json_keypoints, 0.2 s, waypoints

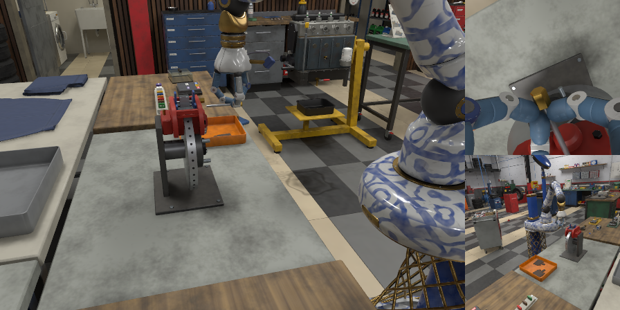R 452 -282 1028, 2 0 -100, 83 56 1, 4, tips 0 -12 132, 11 7 132, -5 0 131. Base. Camera 654 540 1318, -21 -86 -46, -97 24 -1
{"arm": {"points": [449.4, -281.7, 1147.8, 441.7, -288.7, 1027.7, 461.4, -275.3, 1028.0], "thumb": [0.0, -12.2, 131.6], "index": [11.0, 6.8, 132.1], "middle": [-4.5, 0.0, 131.3]}, "base": [0.0, 0.0, 0.000]}

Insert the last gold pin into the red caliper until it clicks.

{"arm": {"points": [457.7, -281.5, 1147.6, 452.0, -287.5, 1027.4, 468.5, -276.3, 1027.7], "thumb": [0.0, -10.8, 130.7], "index": [6.9, 3.7, 129.5], "middle": [-1.2, 0.7, 129.6]}}
